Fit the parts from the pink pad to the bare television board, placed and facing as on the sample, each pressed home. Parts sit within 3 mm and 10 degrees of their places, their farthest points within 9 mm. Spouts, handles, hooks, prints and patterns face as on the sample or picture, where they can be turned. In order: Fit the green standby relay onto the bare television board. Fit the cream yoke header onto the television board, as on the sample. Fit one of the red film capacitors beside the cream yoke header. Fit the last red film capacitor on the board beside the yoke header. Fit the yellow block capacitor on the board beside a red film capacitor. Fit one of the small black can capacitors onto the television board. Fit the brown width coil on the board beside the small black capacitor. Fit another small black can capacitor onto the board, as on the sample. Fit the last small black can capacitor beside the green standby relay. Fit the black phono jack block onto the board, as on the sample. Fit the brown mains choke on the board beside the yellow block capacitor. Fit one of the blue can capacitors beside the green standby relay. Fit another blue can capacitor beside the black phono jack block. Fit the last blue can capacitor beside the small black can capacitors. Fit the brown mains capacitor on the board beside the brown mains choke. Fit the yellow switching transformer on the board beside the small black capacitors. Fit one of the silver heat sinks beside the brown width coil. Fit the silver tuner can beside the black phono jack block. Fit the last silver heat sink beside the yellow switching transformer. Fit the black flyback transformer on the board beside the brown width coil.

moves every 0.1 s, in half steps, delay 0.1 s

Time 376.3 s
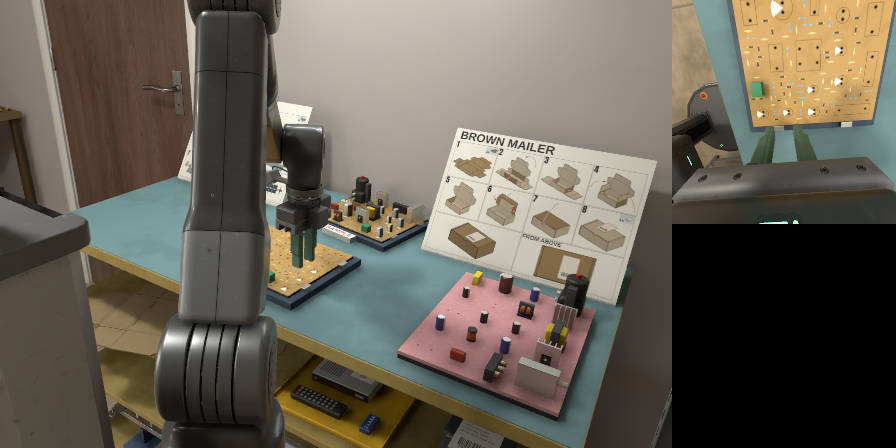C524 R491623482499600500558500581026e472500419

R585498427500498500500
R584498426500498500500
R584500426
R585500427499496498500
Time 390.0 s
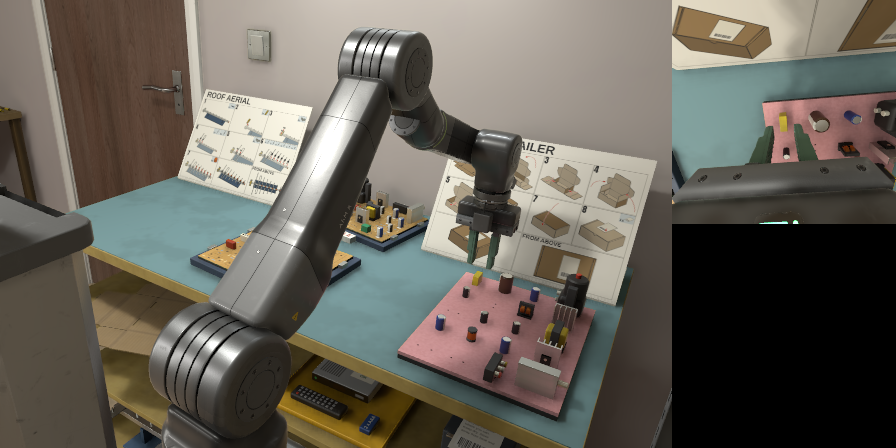C524 R578625491500600500584500446028e517523436

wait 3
R497498499
hold
R497500499
hold
hold
R499510498
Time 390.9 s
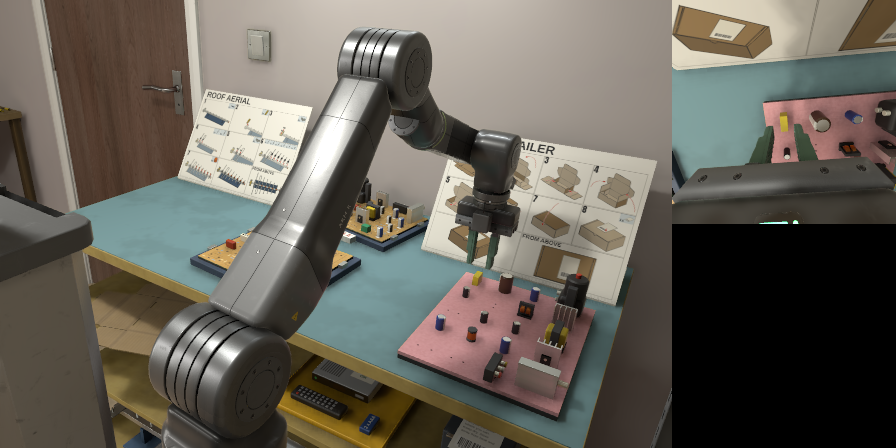C524 R578626491500600500584500446028e517523436

R499524498
R499538498
R499542498
R499532498
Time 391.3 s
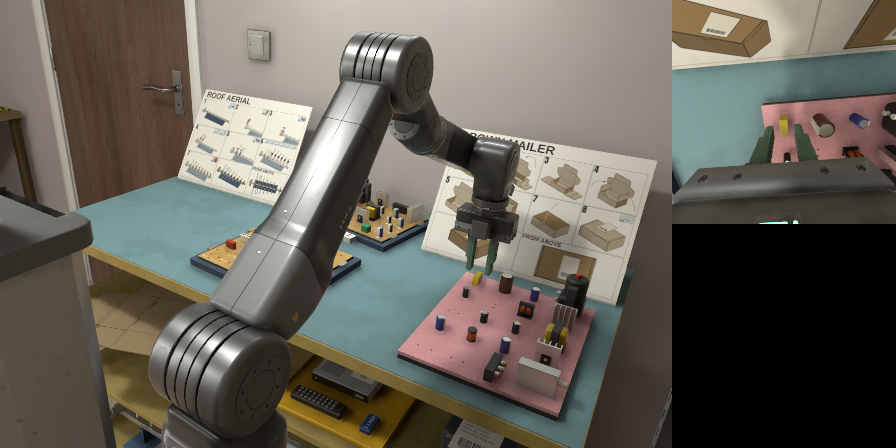C524 R578630491500600500584500446028e518525437

R499516498
hold
hold
R500498500502500499493
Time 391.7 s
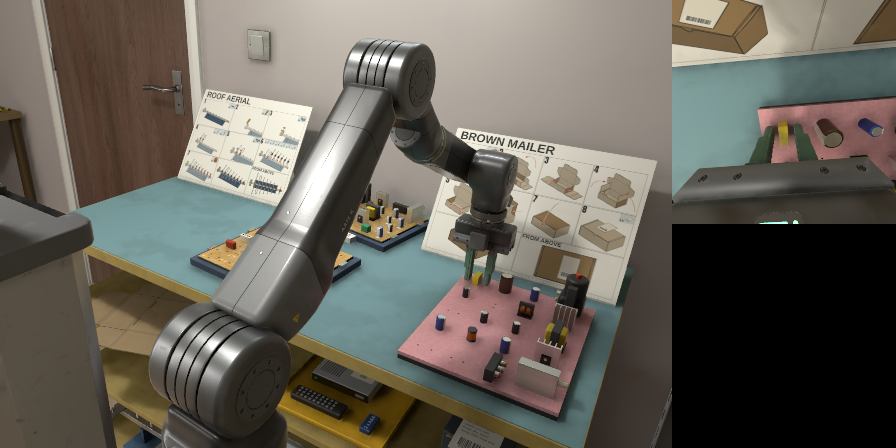C524 R578635491500600500584500446028e519527439

hold
hold
R497498499500500500493
hold
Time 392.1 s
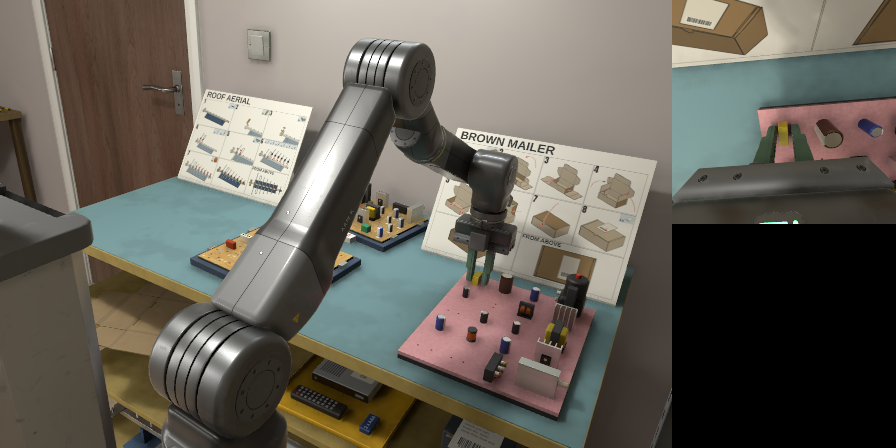C524 R578635491500600500584500446014e519527439

R499498498500500500495
hold
R499498498500500500496
hold
R499498498500500500496
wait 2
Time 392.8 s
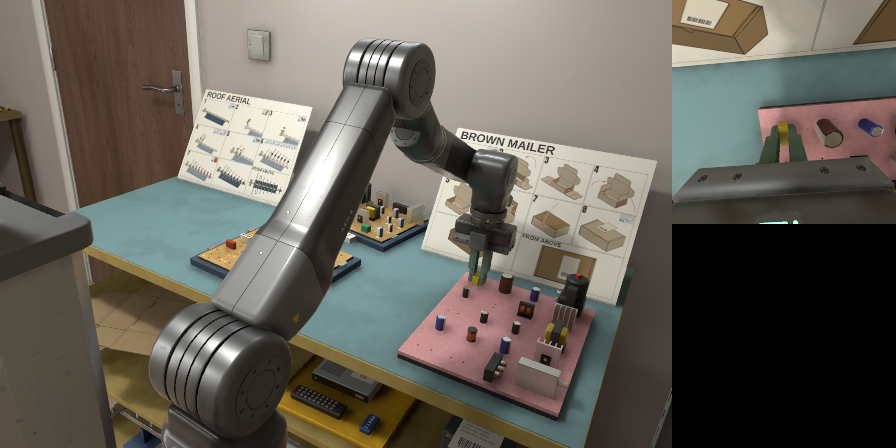C524 R578635491500600500584500446011e519527439

R498488501
R496472500
R487448501500496500500
R470432501500490500500
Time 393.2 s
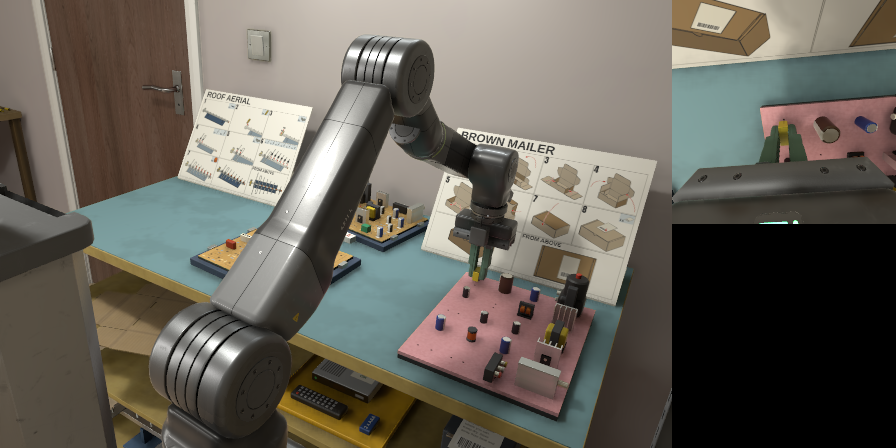C524 R577630492500600500585500447011e517524437

R440444507500480500500
R411468510500472500500
R396488512500468500500
R391494512500468500500
